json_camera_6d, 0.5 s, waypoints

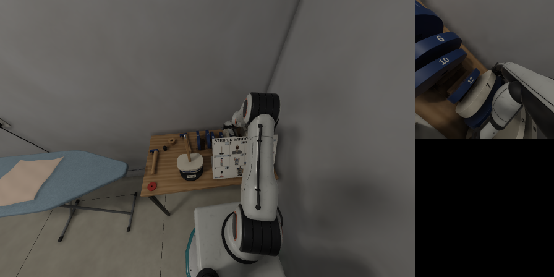R 182 -12 1121, 14 73 67, -23 -63 74, 136, tips 21 -41 161, 30 172 159, 6 173 161, -18 174 155, -41 170 127. Base. Camera 920, 0 -64 -77
{"arm": {"position": [0.182, -0.012, 1.121], "rotation": [-0.964, 0.253, -0.080, -0.227, -0.633, 0.740], "gripper": 0.136, "thumb": [0.021, -0.041, 0.161], "index": [0.030, 0.172, 0.159], "middle": [0.006, 0.173, 0.161], "ring": [-0.018, 0.174, 0.155], "little": [-0.041, 0.170, 0.127]}, "base": [0.000, 0.000, 0.000]}

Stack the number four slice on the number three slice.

{"arm": {"position": [0.182, -0.020, 1.127], "rotation": [-0.963, 0.260, -0.074, -0.229, -0.639, 0.734], "gripper": 0.136, "thumb": [0.021, -0.029, 0.167], "index": [0.030, 0.161, 0.169], "middle": [0.006, 0.161, 0.171], "ring": [-0.018, 0.162, 0.165], "little": [-0.040, 0.158, 0.139]}, "base": [0.000, 0.000, 0.000]}
